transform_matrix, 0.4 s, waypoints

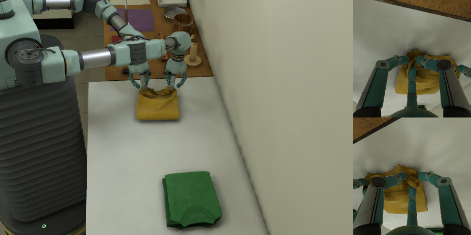R 646 -129 852, -8 -2 -100, 33 -94 -1, 31, tips 0 -23 147, 21 12 147, -20 12 147. L 517 -61 842, 9 -16 -98, 95 32 3, 21, tips 0 19 146, 16 -9 146, -16 -9 146. Base. Camera -58 -1279 1995, 38 59 -71, 87 -48 6
right matrix: 0.940 0.331 -0.078 0.646 0.331 -0.944 -0.016 -0.129 -0.079 -0.011 -0.997 0.852; gripper: 0.031; thumb: 0.000 -0.023 0.147; index: 0.021 0.012 0.147; middle: -0.020 0.012 0.147
left matrix: -0.314 0.945 0.086 0.517 0.931 0.325 -0.165 -0.061 -0.184 0.028 -0.983 0.842; gripper: 0.021; thumb: 0.000 0.019 0.146; index: 0.016 -0.009 0.146; middle: -0.016 -0.009 0.146
base: 0.000 0.000 0.000

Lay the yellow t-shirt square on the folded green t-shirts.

right matrix: 0.945 0.325 -0.038 0.658 0.327 -0.939 0.101 -0.099 -0.003 -0.108 -0.994 0.850; index: 0.020 0.012 0.147; middle: -0.021 0.012 0.147
left matrix: -0.322 0.935 0.146 0.532 0.945 0.327 -0.010 -0.035 -0.057 0.135 -0.989 0.842; gripper: 0.030; thumb: 0.000 0.023 0.147; index: 0.020 -0.012 0.147; middle: -0.020 -0.011 0.147
